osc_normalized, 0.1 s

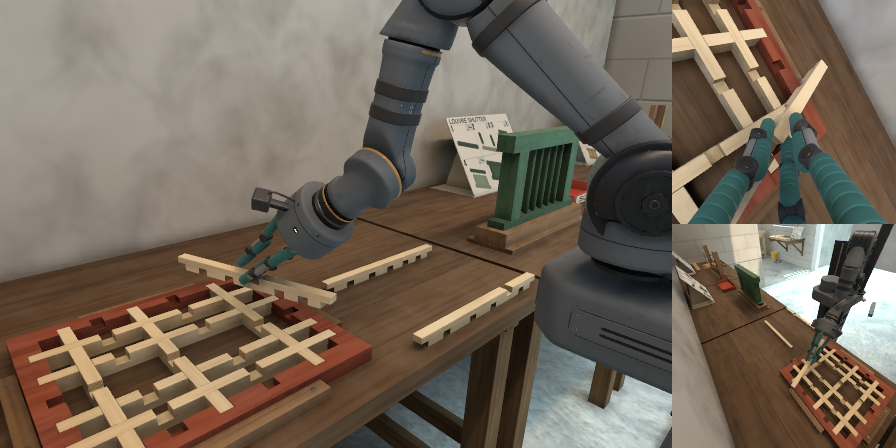R 556 319 92, 74 22 -64, 61 20 77, 21. Base. Camera -52 684 397, 70 -64 -31, -67 -74 1

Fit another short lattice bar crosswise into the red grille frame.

[-0.044, 0.105, -0.011, 0.003, -0.001, -0.092, 0.86, 0.000, 0.000, 0.000]
